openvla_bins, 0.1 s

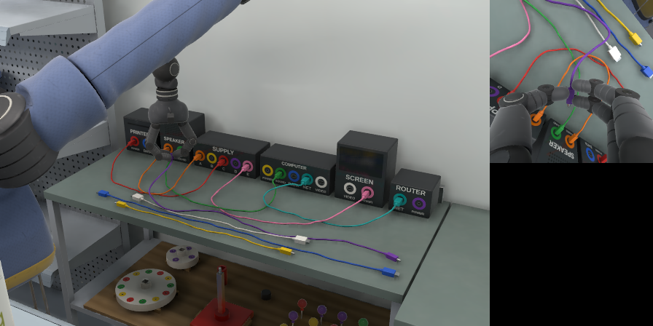R -212 -15 1777, 2 93 36, -99 7 -12, 3, tips 0 -15 159, 15 10 160, -15 12 160. Base. Camera 824, -2 -91 -42

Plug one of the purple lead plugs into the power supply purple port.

142 128 126 128 141 134 0 128 128 128 128 128 128 128 128 128 128 128 128
